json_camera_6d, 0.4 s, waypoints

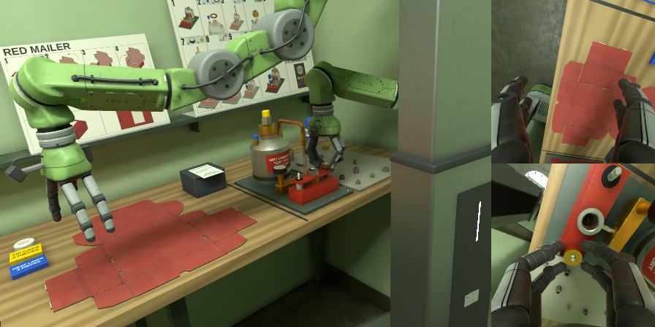R 242 -1 1098, 12 94 31, -86 -6 51, 24, tips 18 -21 147, 18 19 146, -18 19 146, -18 -19 146. L -310 107 687, 12 94 31, -73 -13 67, 126, tips 18 74 147, 18 -74 147, -18 -74 147, -18 74 147. Base. Camera 458, -12 -94 -31
{"right": {"position": [0.242, -0.001, 1.098], "rotation": [-0.496, 0.325, -0.805, -0.860, -0.059, 0.507], "gripper": 0.024, "thumb": [0.018, -0.021, 0.147], "index": [0.018, 0.019, 0.146], "middle": [-0.018, 0.019, 0.146], "ring": [-0.018, -0.019, 0.146]}, "left": {"position": [-0.310, 0.107, 0.687], "rotation": [-0.671, 0.310, -0.673, -0.732, -0.129, 0.670], "gripper": 0.126, "thumb": [0.018, 0.074, 0.147], "index": [0.018, -0.074, 0.147], "middle": [-0.018, -0.074, 0.147], "ring": [-0.018, 0.074, 0.147]}, "base": [0.000, 0.000, 0.000]}

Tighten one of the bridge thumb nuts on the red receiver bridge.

{"right": {"position": [0.240, -0.009, 1.109], "rotation": [0.149, 0.294, -0.944, -0.982, 0.159, -0.105], "gripper": 0.033, "thumb": [0.018, -0.025, 0.146], "index": [0.018, 0.025, 0.146], "middle": [-0.018, 0.026, 0.146], "ring": [-0.018, -0.025, 0.146]}, "left": {"position": [-0.309, 0.107, 0.687], "rotation": [-0.671, 0.310, -0.673, -0.732, -0.130, 0.669], "gripper": 0.126, "thumb": [0.018, 0.074, 0.147], "index": [0.018, -0.074, 0.147], "middle": [-0.018, -0.074, 0.147], "ring": [-0.018, 0.074, 0.147]}, "base": [0.000, 0.000, 0.000]}
